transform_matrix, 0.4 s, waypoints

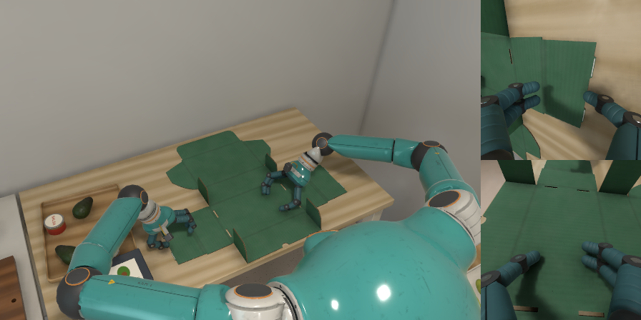R 504 -114 17, -2 72 -69, 99 12 10, 60, tips 0 -39 138, 12 38 139, -12 38 139. L 503 206 26, 1 -45 -89, -1 89 -45, 62, tips 0 41 137, 12 -38 138, -12 -38 138. Base. Camera -254 446 1028, 64 -37 -67, -48 -88 3
right matrix: -0.157 0.987 -0.021 0.504 0.682 0.124 0.721 -0.114 0.714 0.099 -0.693 0.017; gripper: 0.060; thumb: 0.000 -0.039 0.138; index: 0.012 0.038 0.139; middle: -0.012 0.038 0.139
left matrix: -1.000 -0.007 0.011 0.503 -0.012 0.892 -0.452 0.206 -0.007 -0.452 -0.892 0.026; gripper: 0.062; thumb: 0.000 0.041 0.137; index: 0.012 -0.038 0.138; middle: -0.012 -0.038 0.138
base: 0.000 0.000 0.000

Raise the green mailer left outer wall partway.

right matrix: -0.159 0.987 -0.015 0.504 0.688 0.121 0.716 -0.113 0.708 0.104 -0.698 0.003; thumb: 0.000 -0.039 0.139; middle: -0.012 0.038 0.140
left matrix: -1.000 -0.004 0.005 0.504 -0.006 0.885 -0.466 0.196 -0.003 -0.466 -0.885 0.022; gripper: 0.050; thumb: 0.000 0.039 0.139
base: 0.000 0.000 -0.001
